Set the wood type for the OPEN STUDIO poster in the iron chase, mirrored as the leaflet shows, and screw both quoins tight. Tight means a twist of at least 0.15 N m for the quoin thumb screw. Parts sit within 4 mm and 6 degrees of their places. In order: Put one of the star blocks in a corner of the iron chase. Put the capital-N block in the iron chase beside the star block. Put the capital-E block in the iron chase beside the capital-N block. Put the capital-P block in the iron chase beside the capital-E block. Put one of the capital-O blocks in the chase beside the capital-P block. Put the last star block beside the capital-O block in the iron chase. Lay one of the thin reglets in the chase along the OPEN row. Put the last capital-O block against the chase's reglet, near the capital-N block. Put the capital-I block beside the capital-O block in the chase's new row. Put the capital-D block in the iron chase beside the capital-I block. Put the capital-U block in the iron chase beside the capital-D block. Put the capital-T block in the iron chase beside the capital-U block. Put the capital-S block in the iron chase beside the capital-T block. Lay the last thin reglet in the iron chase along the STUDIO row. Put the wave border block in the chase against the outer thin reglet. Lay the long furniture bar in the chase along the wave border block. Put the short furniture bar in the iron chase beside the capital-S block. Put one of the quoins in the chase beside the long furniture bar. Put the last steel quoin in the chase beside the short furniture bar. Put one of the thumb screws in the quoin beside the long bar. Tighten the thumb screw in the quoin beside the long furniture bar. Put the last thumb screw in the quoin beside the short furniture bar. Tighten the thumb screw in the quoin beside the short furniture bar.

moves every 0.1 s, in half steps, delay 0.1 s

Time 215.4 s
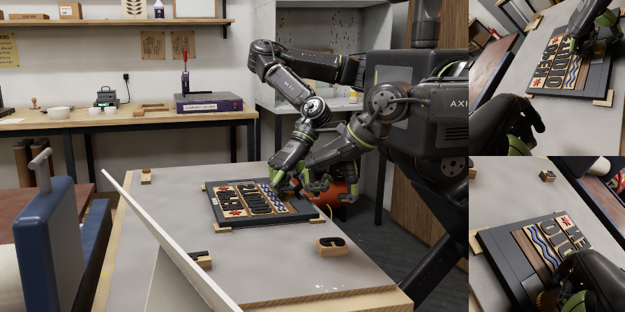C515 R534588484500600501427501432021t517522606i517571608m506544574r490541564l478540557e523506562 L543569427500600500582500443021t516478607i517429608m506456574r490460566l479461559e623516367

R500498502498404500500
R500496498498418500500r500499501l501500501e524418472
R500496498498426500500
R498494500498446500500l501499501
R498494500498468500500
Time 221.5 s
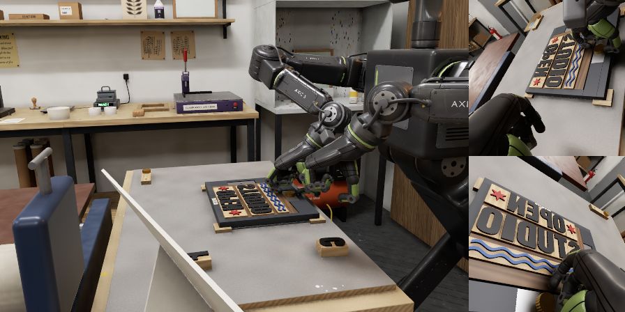C515 R534588485500600500401500511021t517522607i517572607m506543572r490541563l478540557e523510540 L543569427500600500582500443021t516478607i517429608m506456574r490460566l479461559e623516367

R500498500498386500500m500500501r500500502e502470600
R500498500498388500500r500500502
R502498500498392502500l501500501e518456581
R502496500498400502500
R500496500498404500500e523436520
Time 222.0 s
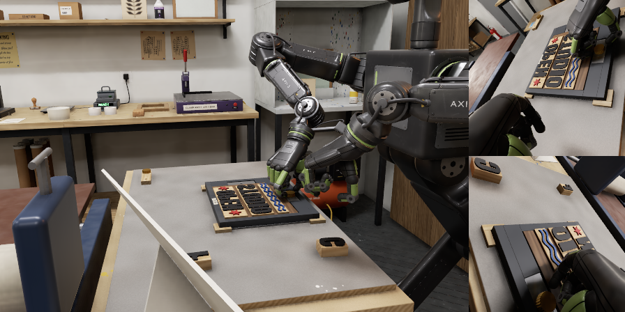C515 R534588485499600501440500420021t517522607i517571607m506543574r490541566l479540559e525500564 L543569427500600500582500443021t516478607i517429608m506456574r490460566l479461559e623517367

R500498500498408498500r500499500
R498496498498414500500
R496494497498436500500
R498494500498456500500e517468452
R502498502500464500500e504494480
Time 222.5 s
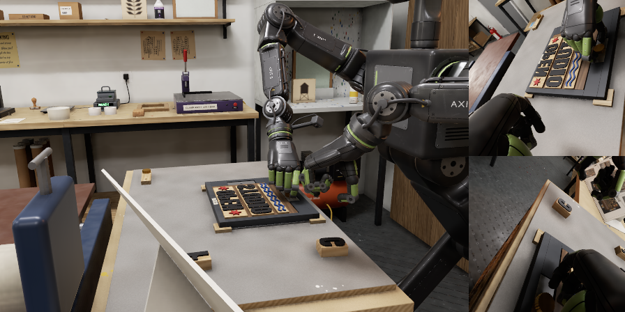C515 R534588484500600500510500400021t517522607i517571607m506543574r490540566l479540559e532482556 L543569427500600500582500443021t516478607i517429608m506456574r490460566l479461559e623517367

R501500506500466500500
R499498504500466500500e496506489
R500498502500466500500
R502498500500458500500e491518492
R504500501500444500500e484532497
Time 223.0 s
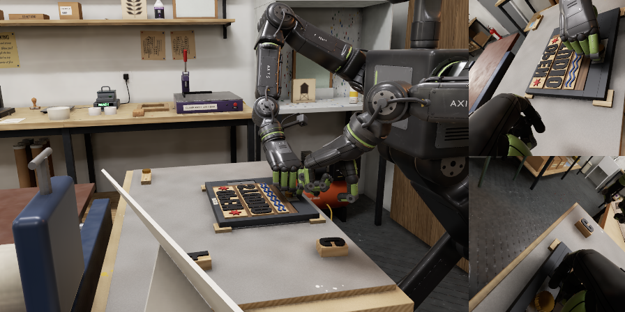C515 R534588484500600500542500409021t517522607i517571607m506543574r490540566l479540559e532482552 L543569427500600500582500443021t516478607i517429608m506456574r490460566l479461559e623517367

R502498502500452500500e484532497
R499498504500476500500
hold
hold
hold
R502500500t501511500i501489501
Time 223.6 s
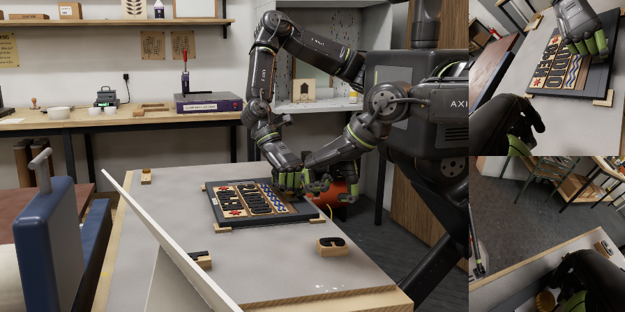C515 R534588484500600500565500424021t517522607i517571607m506543574r490540566l479540559e529487552 L543569427500600500582500443021t516478607i517429608m506456574r490460566l479461559e623517367

R500502500500502500500t500503499i500498499e496510501
Rt500503500i500497500e495510507
R502500502500504500500t500502500i500498500
Rt500501499i501493499m500500499r500501499l500500499e497508507
R504500503500508500500t500501500i500499500m500500501r500501500l500500501
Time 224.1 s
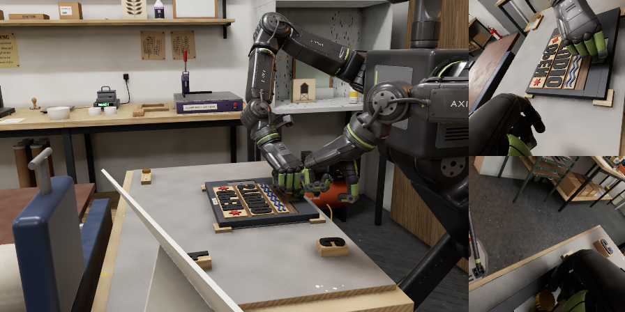C515 R534589484500600500563500423012t517528607i517566608m506543574r490540566l479540559e528488553 L543569427500600500582500443021t516478607i517429608m506456574r490460566l479461559e623516367

R501498504500528500500t500501499i500498499m499500500e501500516
R500498502500552500500t501506498i501496498m500500498r500500498l500500498
R502498502500582500500t501509496i501491496m500500497r500500497
R502496500500606500500m500500497
R502496500498616500500t502509496i502491496m500500497r500500497l501501498
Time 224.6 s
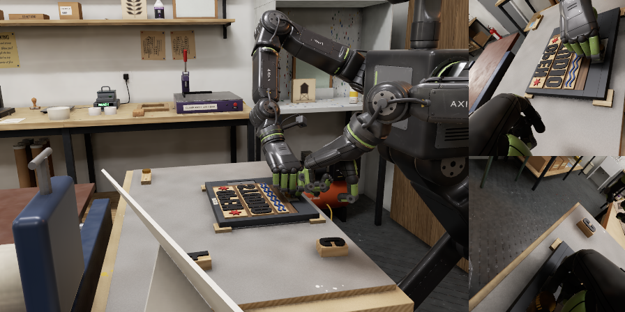C515 R534589484500600500530500405010t517529606i518564607m506543572r490541564l479540557e530485557 L543569427500600500582500443021t516478607i517429608m506456574r490460566l479461559e623517367

R502496500498616502500m500500497r500500497l501501498e502496488
R502498500500612502500m500500497l501501498e489522484
R504500503502608500500t501510496m500500497r500500497l500500498e479540470
R504498501502608498500e475554457
R504498501500610498500m500500497r500501497l500500498e470580456
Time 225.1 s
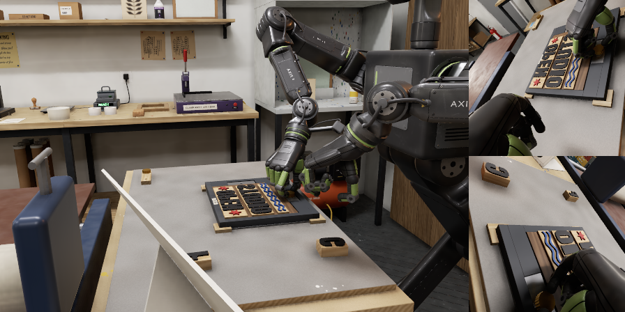C515 R533589485500600499432499427010t518529607i518563608m506543567r490541560l479541554e530485552 L543569427500600500582500443021t516478607i517429608m506456574r490460566l479461559e623517367

R504500499500612500500e465618459
R504500501500616500500m500501498l500501498e475624449
R504500501500618498500r499501499
R504500499500616498500
R504500499500604500500
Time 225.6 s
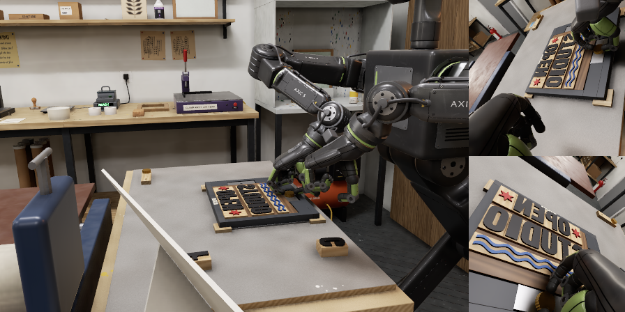C515 R534588485500600499403500523010t517529607i518564608m506544564r490542557l478541552e523510540 L543569427500600500582500443021t516478607i517429608m506456574r490460566l479461559e623517367

R504500499500584500500e504558466
R504498501500552498500
R504498501500522498500
hold
hold
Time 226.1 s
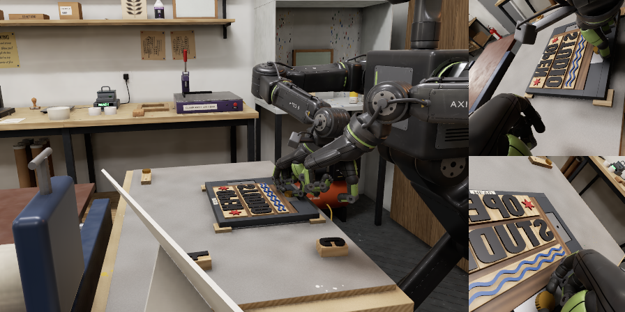C515 R534588485500600500435500576010t517529607i518564608m506544564r490542557l478542551e524521533 L543569427500600500582500443021t516478607i517429608m506456574r490460566l479461559e623517367

hold
R502500500t502508496i501491496m500501499r500501499
R502500500500498500500t501504498i500496498
R502498500500494500500t500499500i500501500m500499500r500499500
R502496502500486500500t500497500i500502500m500499501r500499501
R500496502500468500500t499494502i500504500e499466506
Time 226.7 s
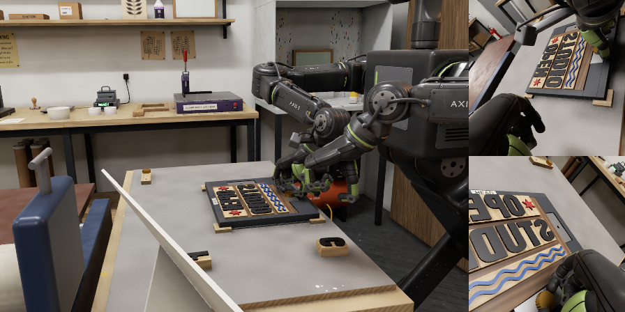C515 R534588485500600500434500575011t517529606i518565608m506545563r490542556l478542551e524521533 L543569427500600500582500443021t516478607i517429608m506456574r490460566l479461559e623517367

R500496502500446500500t499493501i499507500m500500504r500499502l500499501
R500496502500422500500t500496500m500500506r500498503l501497503e494456531
R499496504498404500500t500499499i499503500m500500506r500499506l500498505
R499498504500396502500m500500506r500500504
R500498502500396502500r500499503l500500503
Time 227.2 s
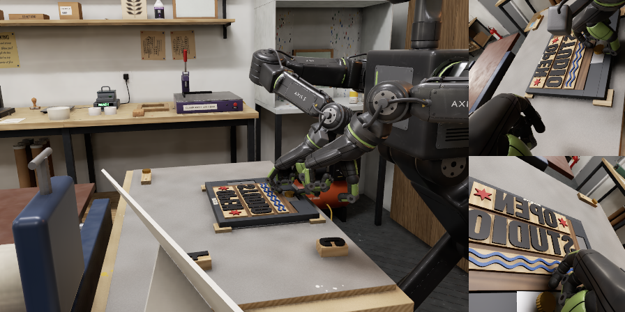C515 R534588484500600500403500526021t516522607i517572608m506544569r490540560l479539554e523512540 L543569427500600500582500443021t516478607i517429608m506456574r490460566l479461559e623517367

R500498500500396500500i500499500m500500503r500500502
R502498502498398500500r500500502l501500502e504474596
R502498502498412500500r500500502
R502498502498432500500r500500502l500500502
R500496500498462500500l500500501
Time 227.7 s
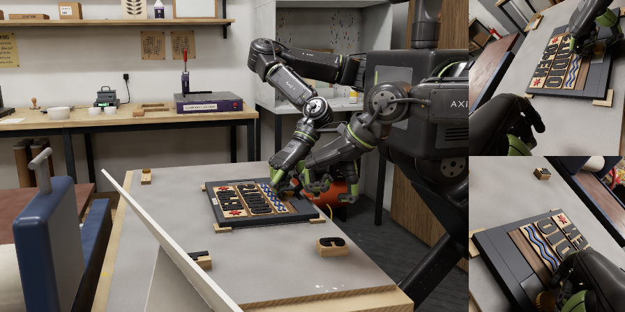C515 R534588485500600500417500444021t516522607i517571608m506544574r490540564l479539558e523504562 L543569427500600500582500443021t516478607i517429608m506456574r490460566l479461559e623517367

hold
R500498502
hold
Rt501506500i501494500
R502500502i500498500
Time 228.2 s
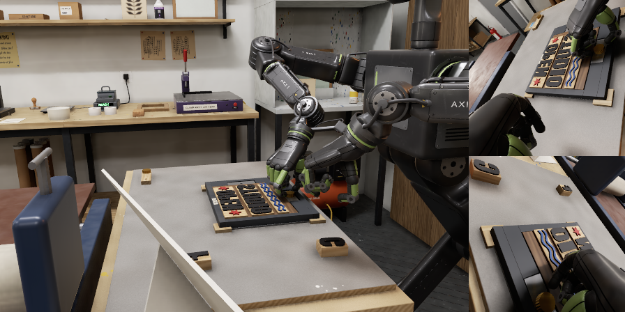C515 R534588484500600500433500426020t516523607i517571608m506544574r490540566l479539559e524504566 L543569427500600500582500443021t516478607i517429608m506456574r490460566l479461559e623517367

R502502502500502500500t501504498i501496498m500500499r500501499l500500499
R500502502t501507500i501495500m500500501r500501500l501500500
R500500502500504500500t500501500m500500501
R502500502500504500500t499496501i500496501r500500501l500500501
R502500500500508500500t500499498i500498498m500500499
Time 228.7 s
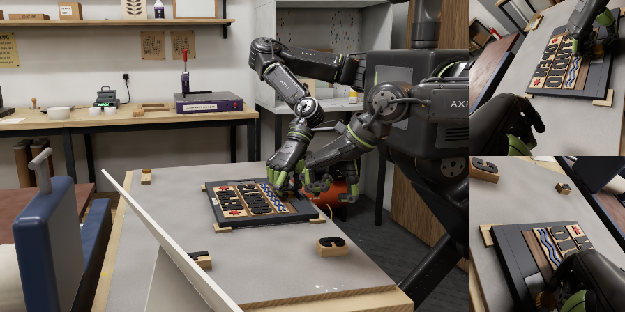C515 R534588485500600500432500427010t517529607i518565608m506544574r490541566l479539559e524504566 L543569427500600500582500443021t516478607i517429608m506456574r490460566l479461559e623517367

R502500502500526500500t501505498i501495497m500500497r500500497l500500498e497504473
R504500503500548500500t501509497i501493496
R504498503500574500500m500500497r500500497l501501497e493522429
R504498503500596500500t502509497i501490496m500500497r500500497l501501497
R504500503500606500500m500500497e497534406
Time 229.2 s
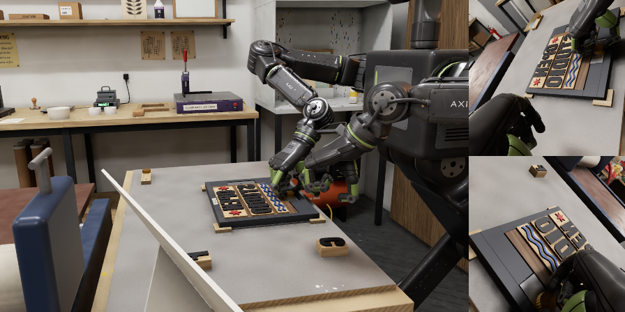C515 R534589485500600500415500447011t516529606i518564607m506544572r490541563l479539558e523507557 L543569427500600500582500443021t516478607i517429608m506456574r490460566l479461559e623517367

R504500501500608500500m500500497r500500497l500500498
R504500501502608500500m500500497r500500497l500500498
R504500501502606500500e511536431
R502502498500592500500t506508496m500500497r500501497l500501498
R502502498500572500500
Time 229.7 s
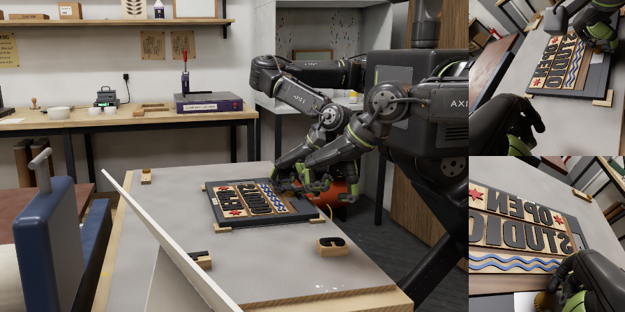C515 R534588485500600500413500549010t513529606i518564607m506544566r490540559l479540553e524517537 L543569427500600500582500443021t516478607i517429608m506456574r490460566l479461559e623517367

R502504500500542498500
Ri501491497m500501498r499501499l500501499
hold
hold
R500498502500500500500
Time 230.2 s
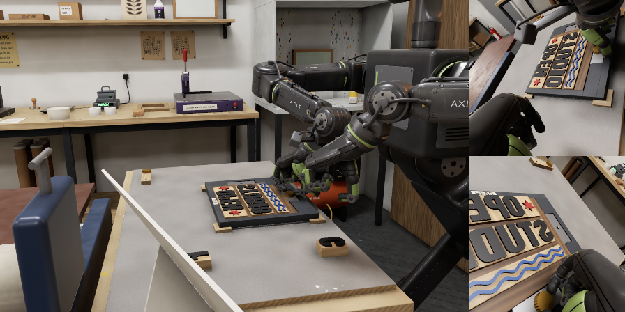C515 R534588485500600500434499575010t514529606i518564607m506545563r490542556l478542551e524521533 L543569427500600500582500443021t516478607i517429608m506456574r490460566l479461559e623517367

hold
hold
R500500500
R502498502500500500500
Rt506509496r500501499
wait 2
Ri501492497
R498502498498494500500t502504498i500496499
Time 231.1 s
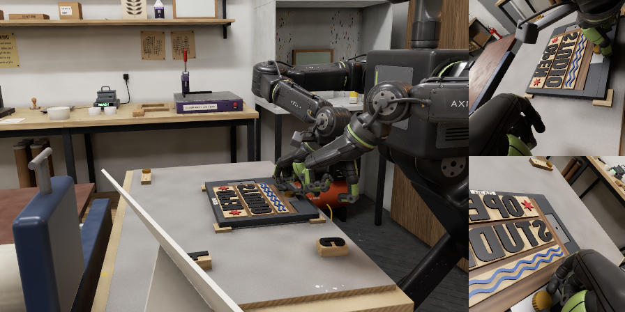C515 R535588485500600501433499574010t516529607i518563608m506545563r490543556l478542551e524520533 L543569427500600500582500443021t516478607i517429608m506456574r490460566l479461559e623517367

R499504496498486500500t499500500i500501500
R498504498498482500500t500497500i500502500e500492502
R500504498498482500500t499495500i499504500e500484502
R500502500500488500500t500492500i499508500m500499503r500498502l500499502
R502498502500494500500t500495500i499507500m500499506r500499504l501498503
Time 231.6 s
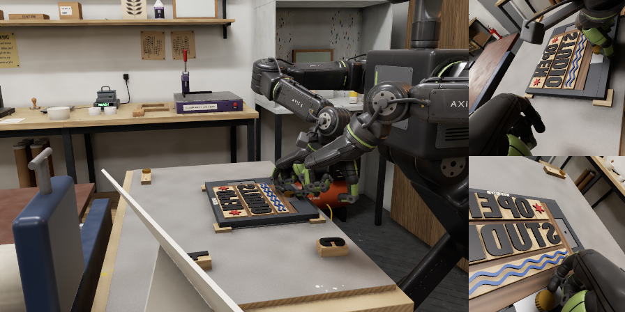C515 R534588485499600500424500565016t515526607i517567608m506545563r490543556l478542551e524518533 L543569427500600500582500443021t516478607i517429608m506456574r490460566l479461559e623517367

R502496502500496500500t501498500m500500506r500497505l501498506
R502496502500490500500i500501500m500500506r500499506e500486502
R502496502500468500500i500499500m500500505l500500503e501468504
R500496502500442500500m500499504r500501503l500500502
R499496504500416500500r500500502
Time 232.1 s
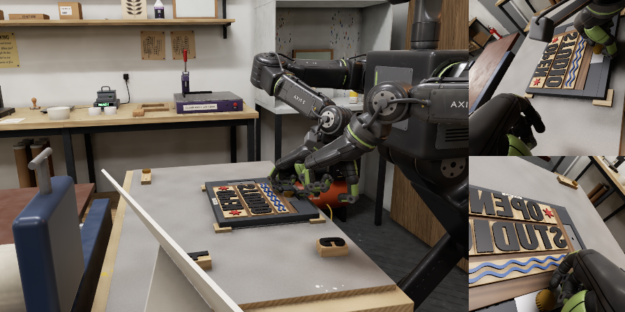C515 R534588484500600500414499550021t516522607i517572608m506544572r490540564l478540558e524515534 L543569427500600500582500443021t516478607i517429608m506456574r490460566l479461559e623517367

R499498504500398500500m500500501r500500502l500500501
R500498502498390500500
R500498502498390500500l501500501e499470593
R502498502500406500500
R502498502500428500500
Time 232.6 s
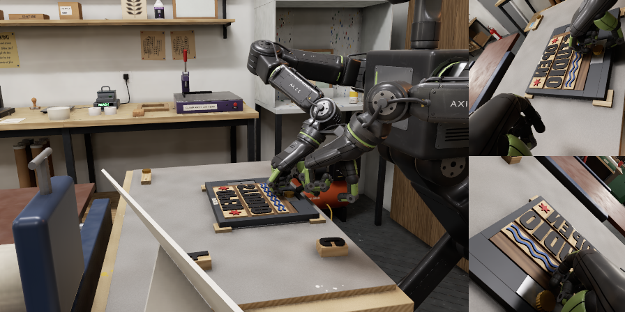C515 R534588485500600500408500460021t516522607i517572607m506543574r490540566l479539559e523506553 L543569427500600500582500443021t516478607i517429608m506456574r490460566l479461559e623517367

R502498500498460500500
R500496500498486500500
hold
R500498502
hold
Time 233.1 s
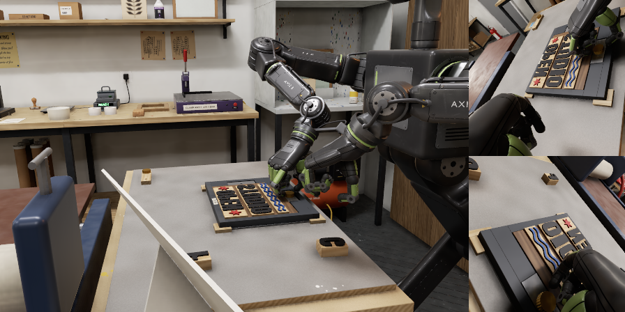C515 R534588484500600500422500438021t516522607i517572607m506544574r490540566l479539560e524504562 L543569427500600500582500443021t516478607i517429608m506456574r490460566l479461559e623517367

hold
R501500504
hold
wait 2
R502502502t501505500i501495500
R502504502e499498494
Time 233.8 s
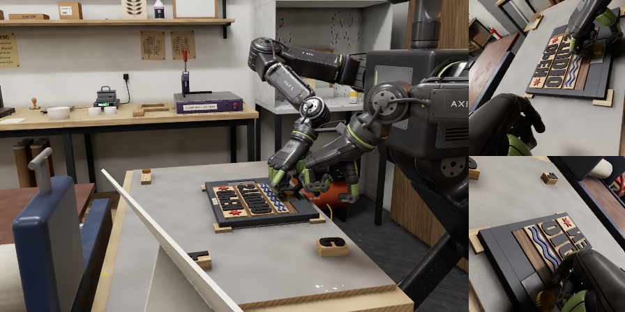C515 R534588485500600500421500438021t516522607i517572607m506544574r490540566l479539560e524504562 L543569427500600500582500443021t516478607i517429608m506456574r490460566l479461559e623517367

R500502502500502500500i501495500
R500500500i500495500
R502500500500502500500t500501500i499501500
R504500503500502500500t500502500
R504500503500502502500t501503500i500502500
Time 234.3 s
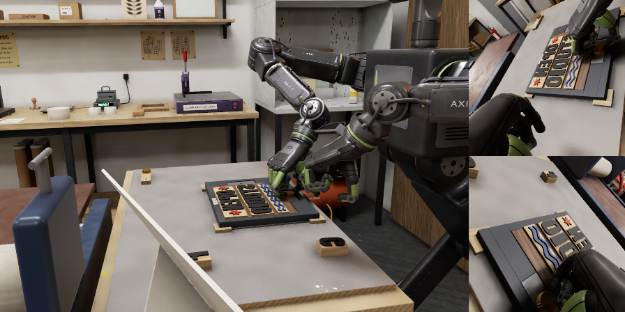C515 R534589484500600500421500439012t517527607i517565608m506544574r490540566l479539560e523504561 L543569427500600500582500443021t516478607i517429608m506456574r490460566l479461559e623516367

R502500502500506502500t501504500
R500500502500514500500t501502499i501497499
R500500502500522500500t501510495i502489495m500500498r500500498l500500498
R500500502500528500500t502517491i503483491m500500497r500500497
R502498502500532500500t502520490i503482491m500500497r500500497l500500497
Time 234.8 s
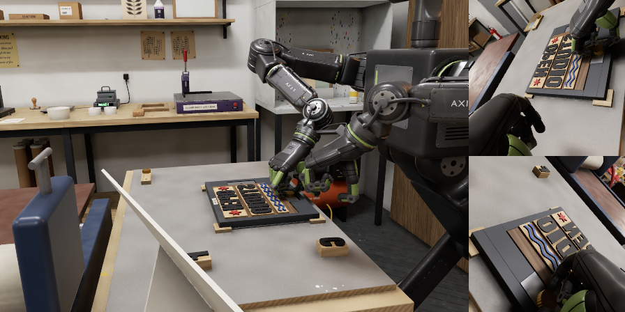C515 R534589485500600500415500447010t517530606i518566607m506544573r490540565l479539559e523506559 L543569427500600500582500443021t516478607i517429608m506456574r490460566l479461559e623516367

R502498502500534500500t503521489i503482490m500500497r500500497e498506467
R500500502500534500500m500500497r500500497l501501498
R500500502500532500500t505520489i502481490m500500497r500500497l501501498
R500500500500530500500t506521488i501481489m500500497r500500497l500501498
R500500500500530498500
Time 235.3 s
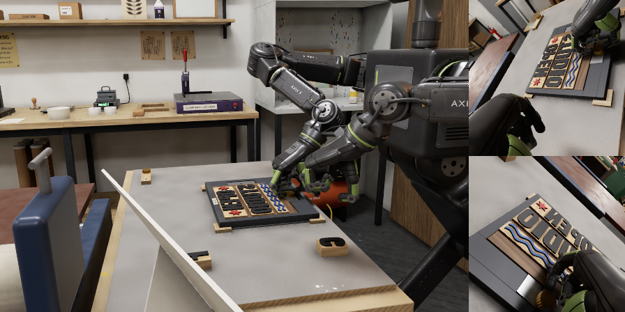C515 R534589485499600500403499474009t515531607i522565608m506544568r490540561l479540555e522508551 L543569427500600500582500443021t516478607i517429608m506456574r490460566l479461559e623516367

R500502502500528498500m500500497r500501497l500500498
R499502504500528498500e503506474
R501502504500524498500t509521488i504482490m500501497l500501498
R502500502500516500500
Rr500501499l500501499
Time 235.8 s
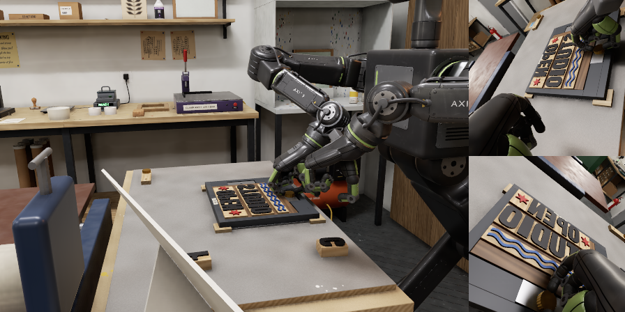C515 R534589485499600500400499498009t513530607i518565607m506544564r490541557l478541552e523510545 L543569427500600500582500443021t516478607i517429608m506456574r490460566l479461559e623516367

hold
hold
R500500500500488498500t505511495i501490496
R500498500500474500500t499500500i499500500
R500498500500470500500t499498500i500502500
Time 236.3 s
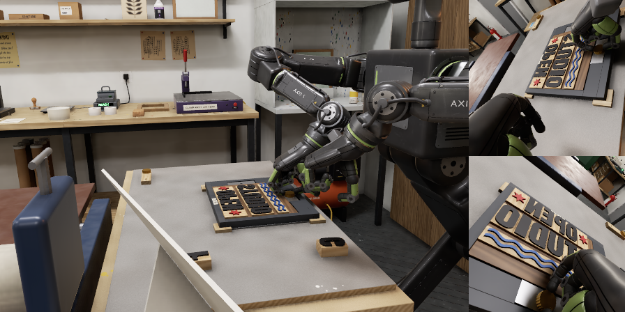C515 R534589485499600500400499500010t513530607i518565607m506545563r490542556l478542551e523510546 L543569427500600500582500443021t516478607i517429608m506456574r490460566l479461559e623516367

R500498500500470500500t499496500i500505500
R500498502500480500500t500493500i499507500m500499503r500499502l500499501
R500498502500492500500t502493500i499508500m500500506r500497503l501498505
R500498502500494500500t503496500i499508501m500500506r500499506l500499504
R500498502500490498500t503499500m500500506r500500504
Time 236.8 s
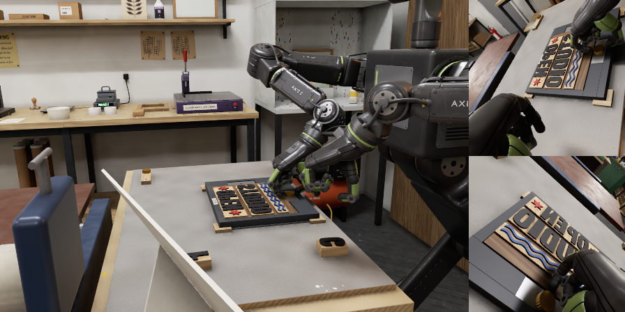C515 R534588485499600500403499477019t513523607i517570607m506544566r490540558l478541553e522509550 L543569427500600500582500443021t516478607i517429608m506456574r490460566l479461559e623516367

R502498502500474498500m500499505r500500503l501498503e502486523
R500498502500456500500r500500502l501498503
R500498502498446500500i500501501m500500502r500500502
R502498502498448500500i500500501r500500502l500500502e505484548
R502498502500468500500m500500501r500500502
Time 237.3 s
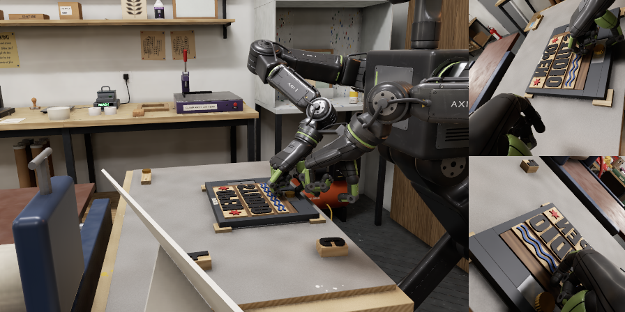C515 R534588485500600500414500450023t516522607i516575608m506543573r490540564l479539558e523506558 L543569427500600500582500443021t516478607i517429608m506456574r490460566l479461559e623517367

Ri500498500
Ri500497500
R502498502
Rt501504500i501494500
R502502502
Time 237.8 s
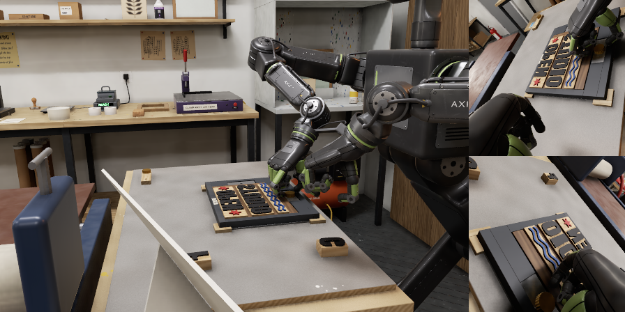C515 R534588484500600500422500438021t516522607i517572608m506543574r491540566l479539560e524504562 L543569427500600500582500443021t516478607i517429608m506456574r490460566l479461559e623517367

R502504502i501494500
R502504502500502500500t500502500i500494500
Rt500502500i500495500
R502500502500502500500t500503500i500500499
R502502502500502500500t500502498i501497498
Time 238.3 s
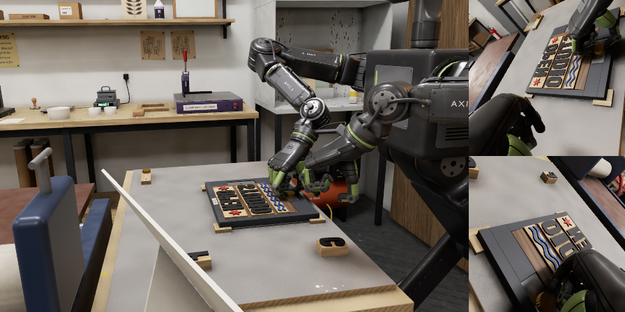C515 R534589484500600500421500439013t517526607i518564608m506543574r491540566l479539560e523505561 L543569427500600500582500443021t516478607i517429608m506456574r490460566l479461559e623516367

R502502502500504500500t501510495i502489494m500500498r500501498l500501498
R502500502500506500500t502517492i504482490m500500497r500500497l501500497
R502498502500514500500t502519492i504481490m500500497l501500497
R502498502500522500500t502520491i504480489m500500497r500500497l501501497
R502500502500528500500t503520490m500500497r500500497l501500497
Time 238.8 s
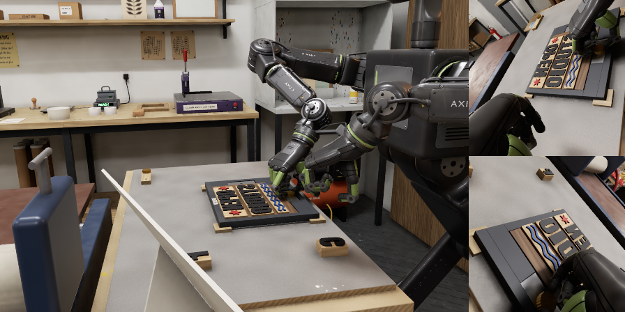C515 R534589485500600500417500444010t517528606i518563607m506543571r491540563l479539557e523505560 L543569427500600500582500443021t516478607i517429608m506456574r490460566l479461559e623516367

R502500502500532500500i505479488m500500497l500500498
R504500503500534500500m500500497r499500497l500500498e498510465
R504502503500534500500
R503502505500532500500m500500497r500501498l500501498
R503502507500530500500
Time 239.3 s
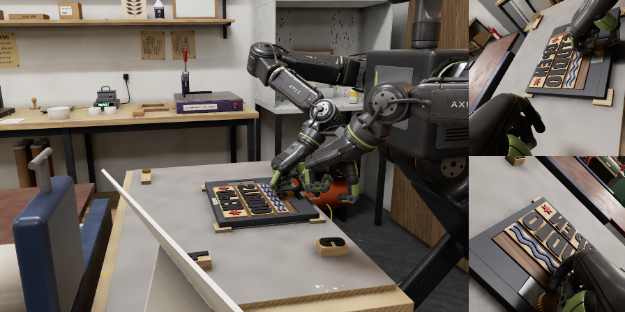C515 R534589484499600500405500469010t512529607i518563608m506543567r490540559l479540553e522508553 L543569427500600500582500443021t516478607i517429608m506456574r490460566l479461559e623517367

R503502507500524498500t510520488m500501497r500501499
R502502509500516498500
R501498504500494500500r499501499l500501499
hold
hold
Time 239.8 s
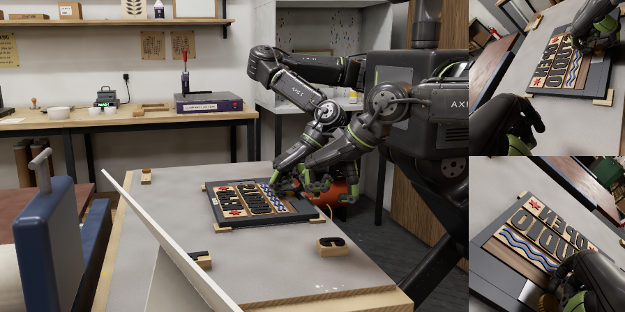C515 R534589484499600500402499480010t510529607i518563608m506544563r490541557l479541552e522510550 L543569427500600500582500443021t516478607i517429608m506456574r490460566l479461559e623517367

R502498502500504500500t512520488r500502499
hold
R502498502500496500500t507512495i502488494r500501500
R501498504500482500500t501501500i500499500r500499500
R501498504500474500500t500498500i500502500
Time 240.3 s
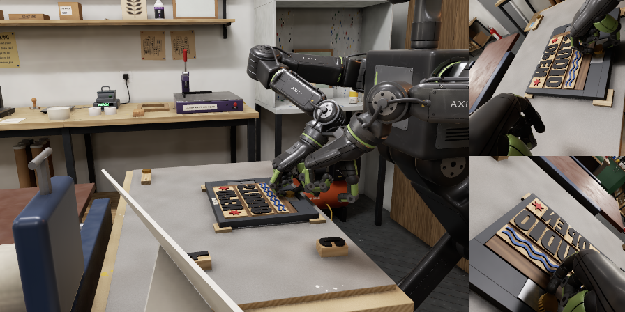C515 R534589484499600500403499476010t511529607i518563609m506544563r490543556l478541551e522510550 L543569427500600500582500443021t516478607i517429608m506456574r490460566l479461559e623517367

R502498502500474500500t498496500i499504500r500499500
R500498502500480500500t499491499i499510499m500500502r500499502l500499501e501488518
R500496502498488500500t502490500i499511499m500499506r500499504l500499503
R500494500498492500500t505495500i499511499m500500506l500499503
R502488500t505500499i500504499m500500506r500499506l501499506
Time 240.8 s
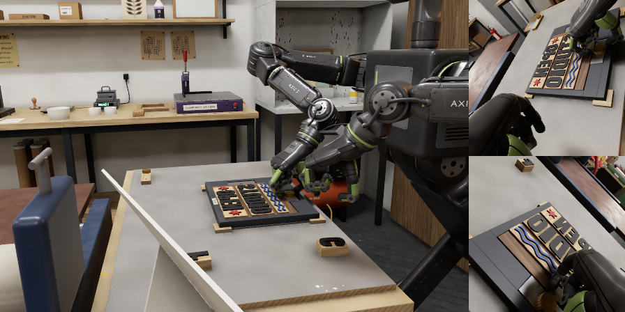C515 R534588484499600499410499457023t511520607i517572608m506544566r490541558l478540552e523507556 L543569427500600500582500443021t516478607i517429608m506456574r490460566l479461559e623517367

R502478502t503502499i500499500m500500505l501499504
R502472502i500497501r500500504l501499504
R502466502i500497500m500500502r500500502l500500502
R502458502m500500501r500500502
R493456507e512462514
